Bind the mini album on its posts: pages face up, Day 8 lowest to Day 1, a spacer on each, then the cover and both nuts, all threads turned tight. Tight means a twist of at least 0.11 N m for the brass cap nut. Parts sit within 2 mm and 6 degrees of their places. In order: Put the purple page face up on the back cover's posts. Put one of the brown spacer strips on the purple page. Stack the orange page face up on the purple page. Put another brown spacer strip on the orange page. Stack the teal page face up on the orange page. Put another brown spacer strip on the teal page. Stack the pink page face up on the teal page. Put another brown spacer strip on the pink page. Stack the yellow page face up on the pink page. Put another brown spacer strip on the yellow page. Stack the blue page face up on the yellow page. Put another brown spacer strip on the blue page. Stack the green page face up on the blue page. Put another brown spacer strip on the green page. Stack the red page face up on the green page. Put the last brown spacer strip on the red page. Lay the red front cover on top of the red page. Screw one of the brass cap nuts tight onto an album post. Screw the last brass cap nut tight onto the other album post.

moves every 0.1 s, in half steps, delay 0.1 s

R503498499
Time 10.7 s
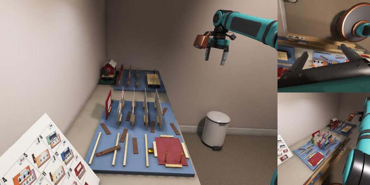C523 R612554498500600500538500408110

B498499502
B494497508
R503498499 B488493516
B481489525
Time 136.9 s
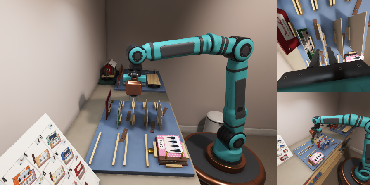C523 R498599454500600500600500499024

hold
hold
R502506502
R502516504
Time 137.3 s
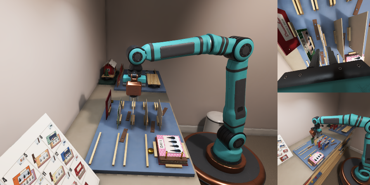C523 R498599454500600500600500499024

R502532504
R500542502
R500540502
R502528502
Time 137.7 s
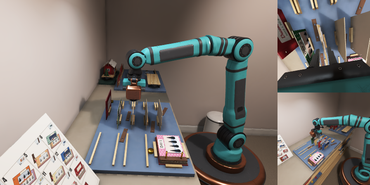C523 R498605454500600500600500498024

R502512502
R502502502
hold
R502498502500500500476
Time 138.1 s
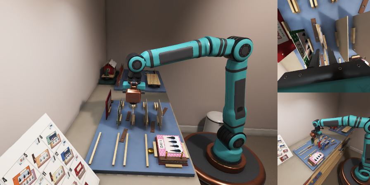C523 R498608454500600500600500498024

hold
hold
hold
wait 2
R502490502
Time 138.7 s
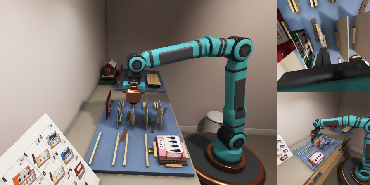C523 R498608454500600500600500498001

R502480502
R502456502
R502434500498502498500
R502410496494506494500
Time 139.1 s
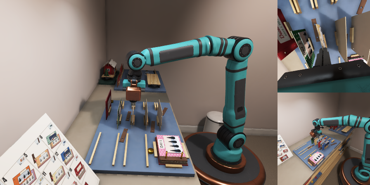C523 R498604454500600500600500498001

R500398490490512488500
R497392482485518482500
R495398470481522475500
R492422446478526472500
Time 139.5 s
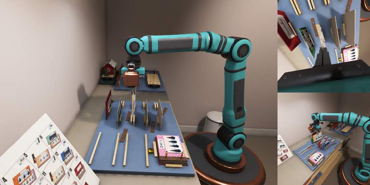C523 R498587452507600493599492491001

R488448425478526468500
R486474405481526466500
R482488393482526467500
R481498387482526465500
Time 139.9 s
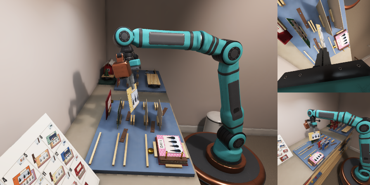C523 R496578438523595479594473478001

R481500385483526465500
R483502386483524463500
R483506392483524463500
R485528409484524463500
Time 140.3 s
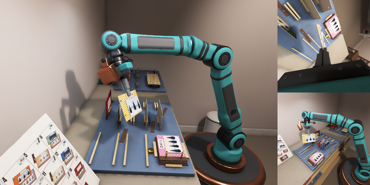C523 R492578418538586466581451468001

R491552430486522460500
R494582454486522460500
R497600472486520460500
R497612483487520461500
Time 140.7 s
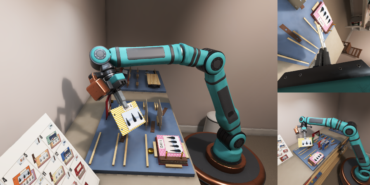C523 R490588406551572453563432463001

R499614487491516463500
R499608491494512470500
R501596494495508481500
R502568499
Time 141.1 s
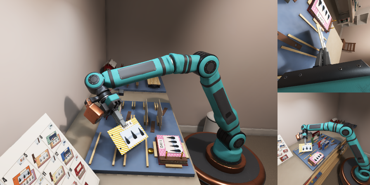C523 R489608404560558445544418462001

R503540500
R501516501500500500500
hold
hold
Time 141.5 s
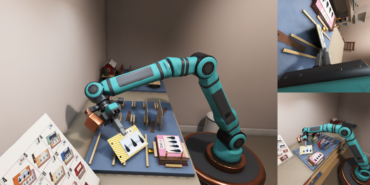C523 R489616403561556443541417462001

hold
R501498501500500500540
R501498501500500500540
R501498501500500500540
R503496503500500500540
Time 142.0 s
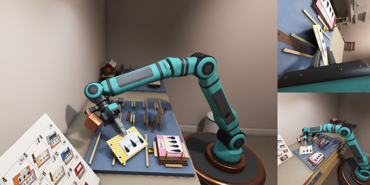C523 R489616403561556444541417462031

R503496503500500500540
R503496503500500500540
hold
R500500503
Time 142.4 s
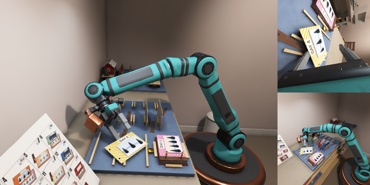C523 R489616403561556444541417462107

hold
R497500503501500501500
R496500501504500504500
R493502498511500515500
R493504493518500522500
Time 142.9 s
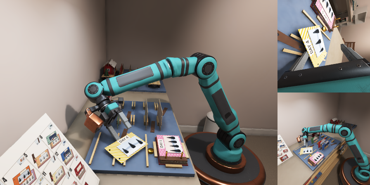C523 R489615403561556444541417461109

R496504484525500529500
R498506480527500532500
R499504476530500535500
R498506477531500534500
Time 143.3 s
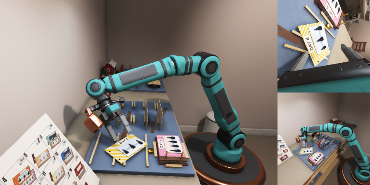C523 R488617401551571452552430451110

R498506477531500534500
R499506479531500534500
R499506479530500535500
R499508479530500535500
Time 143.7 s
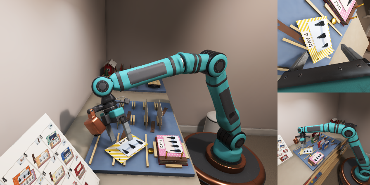C523 R487619397535588468564452440110

R499508484530500535500
R500506489530500535500
R500506494530500532500
R500504497527500529500
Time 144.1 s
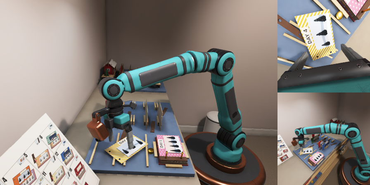C523 R487621393516598485571478434110

R501502501522500523500
R501500501514500517500
hold
hold
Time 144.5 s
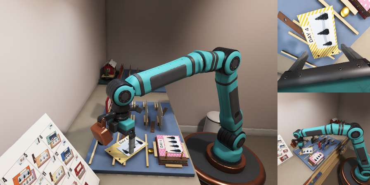C523 R487622393501600499573498432110

hold
R501504501
R501510501
R501522501
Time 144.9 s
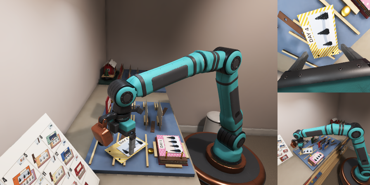C523 R487622393500600500573500432110

R501528501500502500500
R503530500
R503526500
R501518501
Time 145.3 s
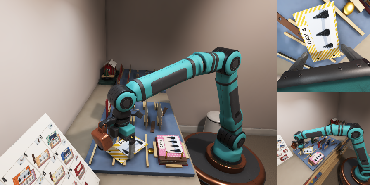C523 R487628392500600500573500431110

R501510501
hold
R501500501
R501498501500500500489
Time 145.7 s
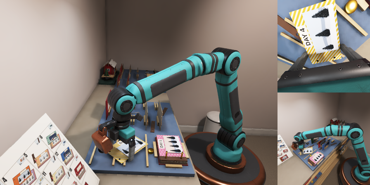C523 R487630392500600500573500431110

hold
hold
hold
R501496501500500500493
R501496501500500500504
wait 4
R503490503
R503478503
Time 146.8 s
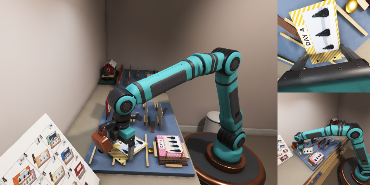C523 R487630392500600500573500431104

R506452503500496500500
R511426503500490500500
R527408502500478500500
R548404502500470500500
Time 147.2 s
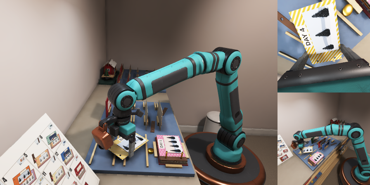C523 R488624392500600500574500433104

R576426504500462500500
R600454502500458500500
R616480504500456500500
R625490504500456500500
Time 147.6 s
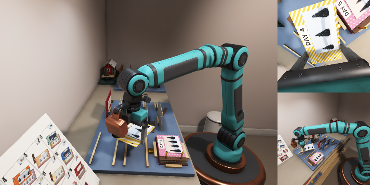C523 R499611393499600500587501450104

R630496506499456498500
R629498504499458498500
R626504505499458498500
R615510504500460498500
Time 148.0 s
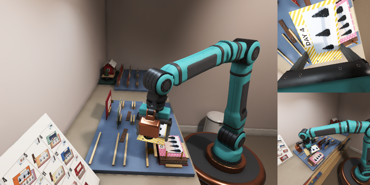C523 R521610393499600500597501475104

R590520503500466500500
R563524504500476500500
R534520504
R516510501500494498500
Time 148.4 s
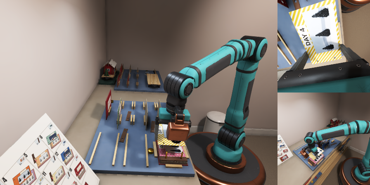C523 R538613393499600500600501497104

R504504502
hold
hold
R502496502
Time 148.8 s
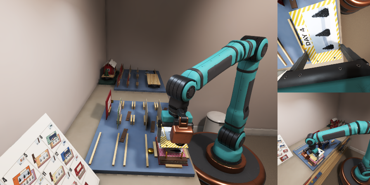C523 R539615393500600500600500499104

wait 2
R502498496
R502498490500502502500
R502500480
R502502476
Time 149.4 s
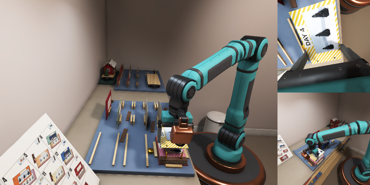C523 R540615393500600500600500499104

R502508482
R500510490
R502516498
R502520500
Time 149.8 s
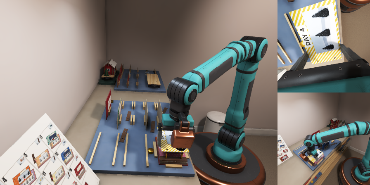C523 R539617389499600501600501498104

R502532502
R500538502
R500536502
R502526502
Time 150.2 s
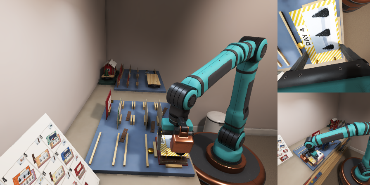C523 R539622389499600500600501498104

R502514502
hold
hold
R500498502500500502510
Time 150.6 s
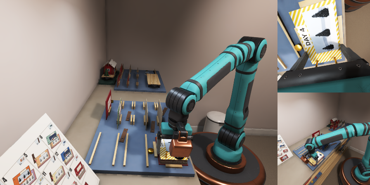C523 R540626389500600500600500498104

hold
hold
R502498502
hold
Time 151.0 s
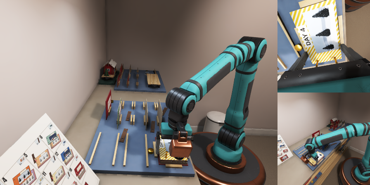C523 R539626389499600500600501498110

hold
hold
R502488502
R500476502
R494458508500494500500
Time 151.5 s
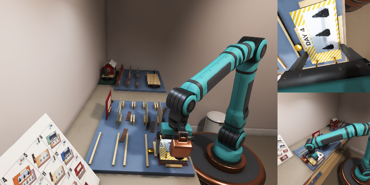C523 R539626389499600500600501498110

R484450514500486500500
R468460524500472500500
R456478531500462500500
R448494537500456500500
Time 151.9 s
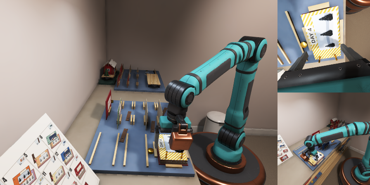C523 R537619391499600500600501506110

R444498541500454500500
R445498540500452500500
R443498541500452500500
R443500541500452500500
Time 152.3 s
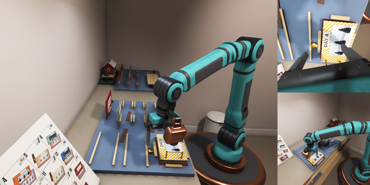C523 R527618397499600500594501533110

R443502540500452500500
R443500542502452501500
R445500541502454501500
R445500541502454501500
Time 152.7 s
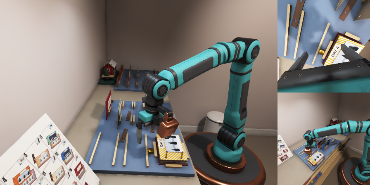C523 R517619404500600500580501560110

R445500539500454500500
R444500540500452500500
R443498541500452500500
R444500542500452500500
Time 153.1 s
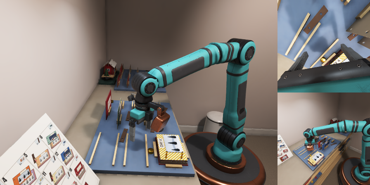C523 R507619411500600500560501580110

R444500543500454500500
R445500541501454502500
R447502539503456501500
R457506533503462501500
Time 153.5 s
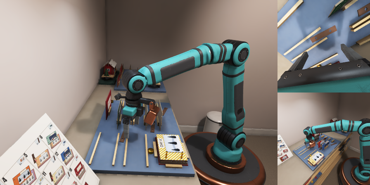C523 R496620418500600499534501594110

R467512524500472500500
R483514514500484500500
R491512508
hold
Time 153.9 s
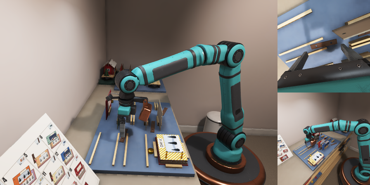C523 R490622422500600500515500599110

hold
R502498502
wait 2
R502502502
R502508502
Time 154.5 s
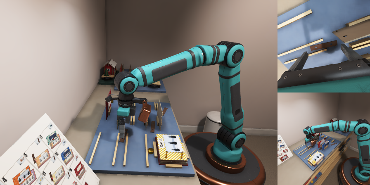C523 R489623423500600500515500599110

R500520502
R500530502
R500532502
R502528502
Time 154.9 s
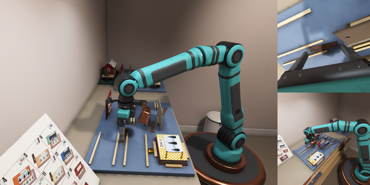C523 R489626423500600500515500599110

R502518502
R502510502
R500504502
hold
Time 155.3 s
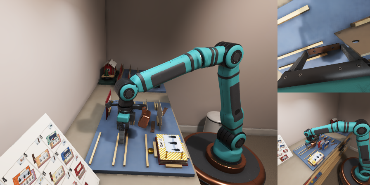C523 R489631423500600500515500599110

R500498502500500500491
hold
hold
R502498502500500500495
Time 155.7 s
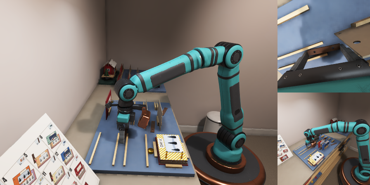C523 R489631423500600500515500599104

hold
hold
hold
R502490502
R502478502
